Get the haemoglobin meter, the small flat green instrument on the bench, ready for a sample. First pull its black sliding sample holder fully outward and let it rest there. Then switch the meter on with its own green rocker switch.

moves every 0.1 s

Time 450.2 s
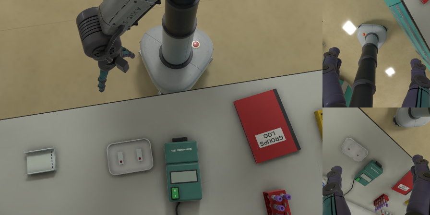C577 R474651305500600500557500582083t500450596i508549597m492549597e509569323 L568653366500600500443500418083t500550596i508451597m492451597e593587410

hold
R500501500 L500501500
R500505500e500506500 L500505500e500506500
R500511501e500511500 L500511500e500511500
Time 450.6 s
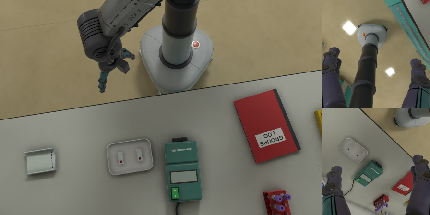C577 R474653304500600500557500582083t500450596i508549597m492549597e509570322 L568655366500600500443500418083t500550596i508451597m492451597e593588410

R500516501e500516500 L500516501e500516500
R500520500e499520499 L500520501e500520500
R499525500e498523498 L500525500e500523499
R500524500e498523498 L500524500e500523499
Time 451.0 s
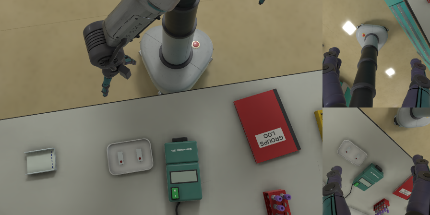C577 R474662305500600500557500582083t500450596i508549597m492549597e509578322 L568664366500600500443500418083t500550596i508451597m492451597e593597410

R500519500e500520500 L500519500e500520500
R500518500e500519501 L500518500e500519500
R500520501e500520501 L500520501e500520500
R500522501e500522500 L500522500e500522500
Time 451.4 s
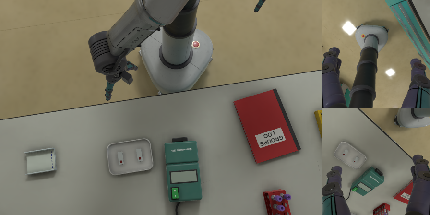C577 R474671305500600500557500582083t500450596i508549597m492549597e509587322 L568673366500600500443500418083t500550596i508451597m492451597e593606410

R500522500e500522500 L500522500e500522500
R500522500e500522500 L500522500e500522500
R500521500e500522500 L500521501e500522500
R500521500e500521500 L499521501e500521500
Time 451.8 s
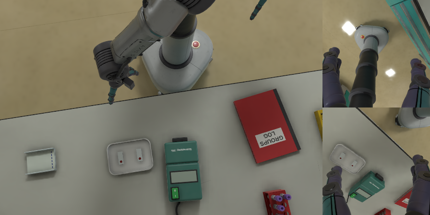C577 R474681304500600500557500582083t500450596i508549597m492549597e509597322 L568683366500600500443500418083t500550596i508451597m492451597e593616410

R500520500e500521500 L500521500e500521500
R500520501e501521500 L500520500e500521500
R500521501e500521500 L500520500e500521500
R500521500e500521500 L500520500e500521500
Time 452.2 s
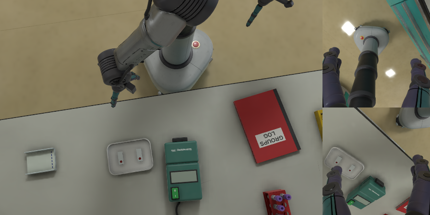C577 R474689305500600500557500582083t500450596i508549597m492549597e509606322 L568691366500600500443500418083t500550596i508451597m492451597e593625410

R500520500e500521500 L500521500e500521500
R500519500e500520500 L500520500e500520500
R500518500e500519500 L500519501e500519500
R500516500e501518501 L500516501e500517501
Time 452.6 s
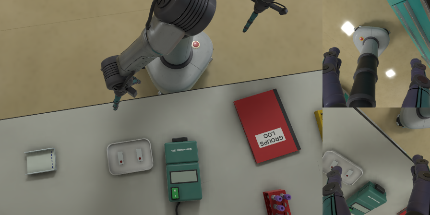C577 R474699304500600500557500582083t500450596i508549597m492549597e509615322 L568701366500600500443500418083t500550596i508451597m492451597e593634410

R500512501e502515503 L500511500e500514501
R500506501e502508502 L500505500e500508501
hold
hold
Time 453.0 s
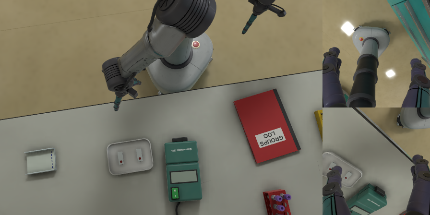C577 R475701305500600500557500582083t500450596i508549597m492549597e510618323 L568703366500600500443500418083t500550596i508451597m492451597e593637410

hold
hold
R501500499
R509501495498503499500
R518502491497507498500
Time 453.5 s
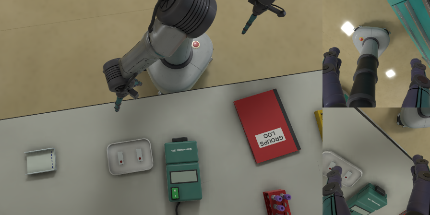C577 R476701304501600499559501581083t500450596i508549597m492549597e510619323 L568703366500600500443500418083t500550596i508451597m492451597e593637410

R526504488495512498500
R531504486493516497500
R532504486492517496500
R530504487492516496500
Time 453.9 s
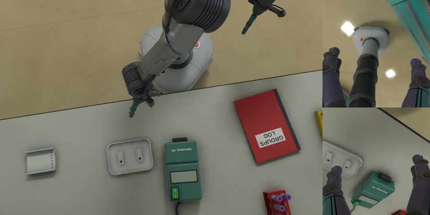C577 R487702299503600491573504569083t500450596i508549597m492549597e517619325 L568703366500600500443500418083t500550596i508451597m492451597e593637410

R528505488493516497500
R528506488493517497500
R528508487492517496500
R528510486492517496500
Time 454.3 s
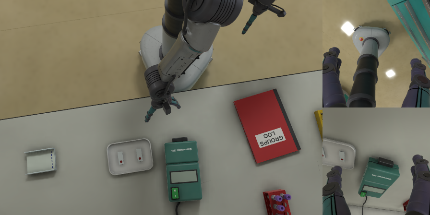C577 R501706293505597477589506545083t500450596i508549597m492549597e522620328 L568703366500600500443500418083t500550596i508451597m492451597e593637410

R528516485492517496500 L499500500
R526521484493515497500
R517522486495510498500
R509519490497506498500
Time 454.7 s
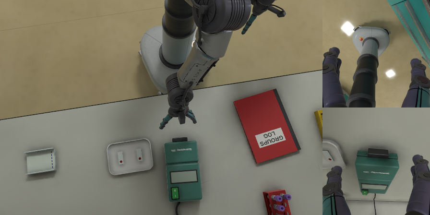C577 R512714286503594467597505524083t500450596i508549597m492549597e528627327 L568703366500600500443500418083t500550596i508451597m492451597e593637410

R503511496
hold
R500500500
hold
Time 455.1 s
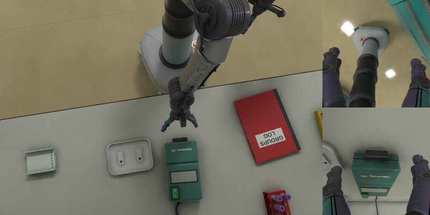C577 R513717285504594466597504522083t500450596i508549597m492549597e528630326 L568703366500600500443500418083t500550596i508451597m492451597e593637410

R500500499t500502500i500498500m500498500
R501505496t500505500i500495500m500495500
R501511493t500508500i500492500m500492500
R501517490500500501500t500510500i500490500m500490500
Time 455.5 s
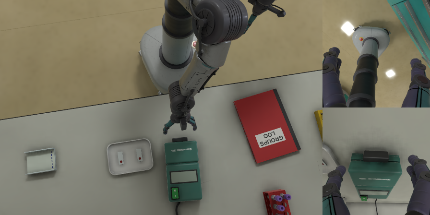C577 R513720283503594466597504522074t500457596i508542597m492542597e527633325 L568703366500600500443500418083t500550596i508451597m492451597e593637410

R501520489t500510500i500490500m500490500
R501520490t500508500i500489500m500489500
R501518491t500506500i500489500m500489500
R500513494t500505500i500489500m500489500
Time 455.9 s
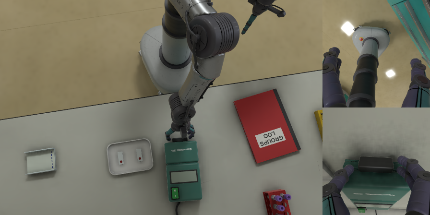C577 R514728279503594466597505522052t500466597i508529597m492529597e525641321 L568703366500600500443500418083t500550596i508451597m492451597e593637410

R500508496t500506500i500496500m500496500
R500504498t500507500i500496500m500496500
Rt500508500i500497500m500500499
Rt500499499i500496499m500496499
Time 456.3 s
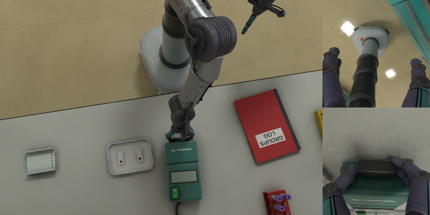C577 R514730278503594466597505522044t500471597i508525597m492527597e525643320 L568703366500600500443500418083t500550596i508451597m492451597e593637410

Rt500504500i500493499m500491499
Rt500510499i500490498m500487499
Rt500511499
Rt500515497i500491498m500485497
